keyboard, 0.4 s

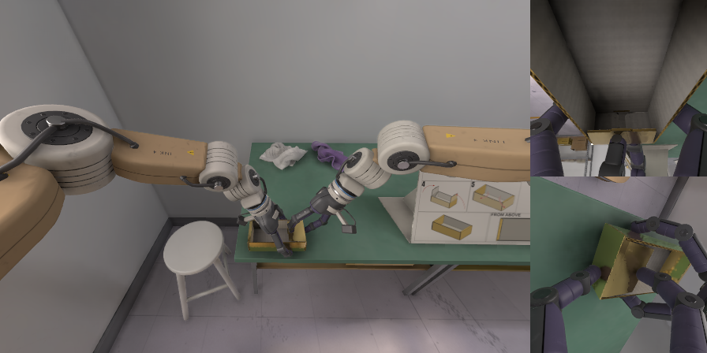R 98 417 302, -48 88 1, -84 -46 -30, 38, tips 0 -27 146, 0 27 147. L 64 452 296, 50 87 -1, 3 0 100, 70, tips 0 46 146, 0 -41 147. Base. Camera 469, 0 61 79, 100 0 0

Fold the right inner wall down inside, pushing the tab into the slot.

R> d1 f2 s1 k1 l2 x12 thumb 0 5 -1 index 0 -7 -2 L> x15
